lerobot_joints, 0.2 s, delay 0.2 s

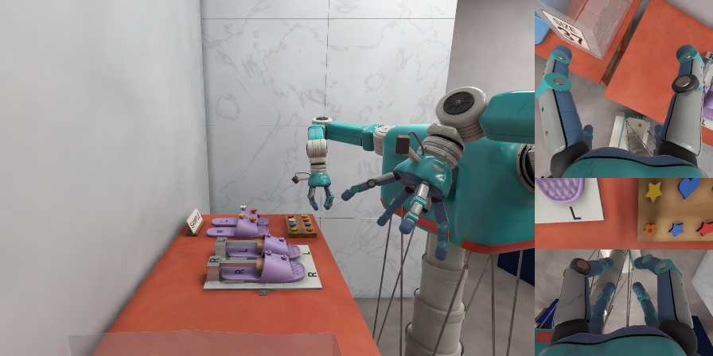R joints 71 83 -74 136 -85 70 38, 313 -263 135, -4 17 -98, -87 -49 -4, 42, tips 0 -28 123, 28 0 123, 0 28 123, -28 0 123. L joints 81 86 -59 134 -104 81 40, 441 299 290, 57 3 -82, 72 -51 48, 126, tips 0 83 117, 83 0 117, 0 -83 117, -83 0 117. Torso joints 440. Base. Camera 733 678 468, -22 -95 -22, -97 22 0
{"right_j1.pos": 71.4, "right_j2.pos": 82.9, "right_j3.pos": -74.3, "right_j4.pos": 136.2, "right_j5.pos": -85.3, "right_j6.pos": 69.9, "right_j7.pos": 38.1, "right_grip.pos": 33, "right_thumb_x.pos": 0.0, "right_thumb_y.pos": -27.6, "right_thumb_z.pos": 123.1, "right_index_x.pos": 27.7, "right_index_y.pos": 0.0, "right_index_z.pos": 123.2, "right_middle_x.pos": 0.0, "right_middle_y.pos": 27.6, "right_middle_z.pos": 123.2, "right_ring_x.pos": -27.6, "right_ring_y.pos": 0.0, "right_ring_z.pos": 123.2, "left_j1.pos": 81.2, "left_j2.pos": 85.9, "left_j3.pos": -59.2, "left_j4.pos": 133.9, "left_j5.pos": -103.9, "left_j6.pos": 80.8, "left_j7.pos": 40.1, "left_grip.pos": 100, "left_thumb_x.pos": 0.0, "left_thumb_y.pos": 83.4, "left_thumb_z.pos": 117.0, "left_index_x.pos": 83.1, "left_index_y.pos": 0.0, "left_index_z.pos": 117.0, "left_middle_x.pos": 0.0, "left_middle_y.pos": -83.2, "left_middle_z.pos": 116.8, "left_ring_x.pos": -83.0, "left_ring_y.pos": 0.0, "left_ring_z.pos": 117.0, "t1.pos": 439.7, "forward.pos": 0.0, "left.pos": 0.0, "turn_left.pos": 0.0}

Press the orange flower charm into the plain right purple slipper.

{"right_j1.pos": 71.8, "right_j2.pos": 84.3, "right_j3.pos": -75.8, "right_j4.pos": 137.5, "right_j5.pos": -92.2, "right_j6.pos": 75.4, "right_j7.pos": 37.0, "right_grip.pos": 34, "right_thumb_x.pos": 0.0, "right_thumb_y.pos": -27.7, "right_thumb_z.pos": 122.4, "right_index_x.pos": 28.2, "right_index_y.pos": 0.0, "right_index_z.pos": 123.5, "right_middle_x.pos": 0.0, "right_middle_y.pos": 28.2, "right_middle_z.pos": 123.5, "right_ring_x.pos": -28.2, "right_ring_y.pos": 0.0, "right_ring_z.pos": 123.5, "left_j1.pos": 81.2, "left_j2.pos": 85.9, "left_j3.pos": -59.2, "left_j4.pos": 133.9, "left_j5.pos": -103.9, "left_j6.pos": 80.8, "left_j7.pos": 40.1, "left_grip.pos": 100, "left_thumb_x.pos": 0.0, "left_thumb_y.pos": 83.3, "left_thumb_z.pos": 117.1, "left_index_x.pos": 82.6, "left_index_y.pos": 0.0, "left_index_z.pos": 116.7, "left_middle_x.pos": 0.0, "left_middle_y.pos": -83.2, "left_middle_z.pos": 116.7, "left_ring_x.pos": -83.2, "left_ring_y.pos": 0.0, "left_ring_z.pos": 116.6, "t1.pos": 439.7, "forward.pos": 0.1, "left.pos": 0.0, "turn_left.pos": 0.0}
